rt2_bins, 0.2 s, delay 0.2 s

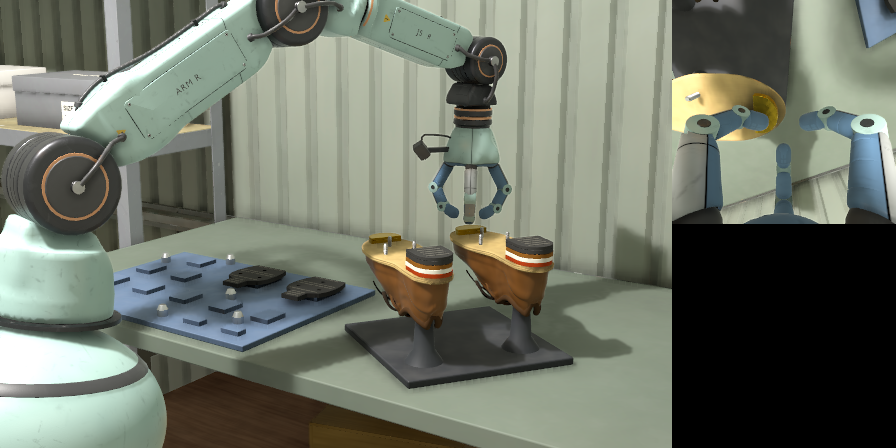R 573 -226 942, -3 1 -100, 87 49 -2, 38, tips 0 -27 133, 23 13 133, -23 13 133. Base. Camera -780 -982 1295, 78 59 -23, 60 -80 -1

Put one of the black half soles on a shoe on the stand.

0 128 128 142 128 128 128 187 128 128 128 128 128 128 128 128 128 128 128 128
